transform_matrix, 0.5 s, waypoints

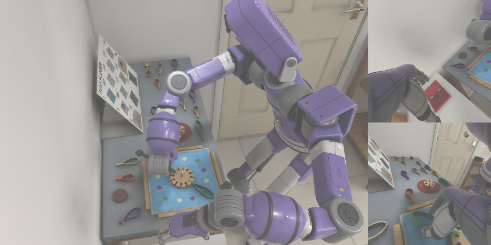R 500 -107 40, 18 -35 -92, -87 -49 2, 14, tips 15 27 124, 15 66 126, 7 45 63, -10 42 56. L 578 283 221, 0 1 -100, -87 49 0, 96, tips 15 12 123, 21 -106 124, 4 -106 125, -13 -107 122. Base. Camera 742 635 1106, -29 -61 -74, -90 43 -1
right matrix: 0.460 -0.869 0.180 0.500 -0.795 -0.494 -0.351 -0.107 0.394 0.018 -0.919 0.040; gripper: 0.014; thumb: 0.015 0.027 0.124; index: 0.015 0.066 0.126; middle: 0.007 0.045 0.063; ring: -0.010 0.042 0.056
left matrix: -0.495 -0.869 0.002 0.578 -0.869 0.495 0.006 0.283 -0.006 0.001 -1.000 0.221; gripper: 0.096; thumb: 0.015 0.012 0.123; index: 0.021 -0.106 0.124; middle: 0.004 -0.106 0.125; ring: -0.013 -0.107 0.122
base: 0.000 0.000 0.000

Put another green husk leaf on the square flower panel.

right matrix: 0.474 -0.869 0.145 0.501 -0.823 -0.495 -0.280 -0.108 0.315 0.014 -0.949 0.022; gripper: 0.000; thumb: 0.016 0.036 0.122; index: 0.016 0.059 0.124
left matrix: -0.495 -0.869 0.002 0.578 -0.869 0.495 0.006 0.283 -0.006 0.002 -1.000 0.221
